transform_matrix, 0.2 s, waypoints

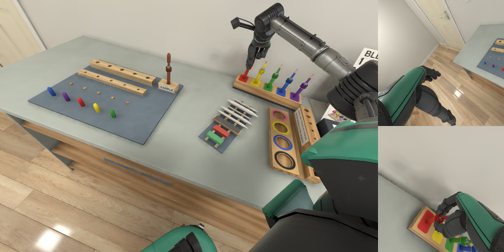R 547 -647 916, -9 -7 -99, 57 -82 0, 15, tips 15 32 124, 24 60 125, 6 63 125, -10 40 61, -21 39 56. L 484 287 1290, 0 0 -100, -95 -30 0, 96, tips 15 12 123, 21 -106 124, 4 -106 125, -13 -107 122, -28 -104 102. Base. Head -32 39. Camera 163 -46 1213, 50 -42 -76, -52 -84 11
right matrix: 0.816 0.570 -0.095 0.547 0.566 -0.821 -0.069 -0.647 -0.117 0.003 -0.993 0.916; gripper: 0.015; thumb: 0.015 0.032 0.124; index: 0.024 0.060 0.125; middle: 0.006 0.063 0.125; ring: -0.010 0.040 0.061; little: -0.021 0.039 0.056
left matrix: 0.300 -0.954 0.001 0.484 -0.954 -0.300 0.001 0.287 -0.001 -0.001 -1.000 1.290; gripper: 0.096; thumb: 0.015 0.012 0.123; index: 0.021 -0.106 0.124; middle: 0.004 -0.106 0.125; ring: -0.013 -0.107 0.122; little: -0.028 -0.104 0.102
base: 0.000 0.000 0.000
head: -0.566 0.683

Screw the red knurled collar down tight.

right matrix: 0.985 0.125 -0.116 0.548 0.124 -0.992 -0.017 -0.647 -0.117 0.002 -0.993 0.916; gripper: 0.000; thumb: 0.016 0.041 0.121; index: 0.023 0.057 0.124; middle: 0.006 0.056 0.122; ring: -0.010 0.040 0.060; little: -0.020 0.040 0.055
left matrix: 0.300 -0.954 0.001 0.485 -0.954 -0.300 0.001 0.287 -0.001 -0.001 -1.000 1.289
head: -0.566 0.681
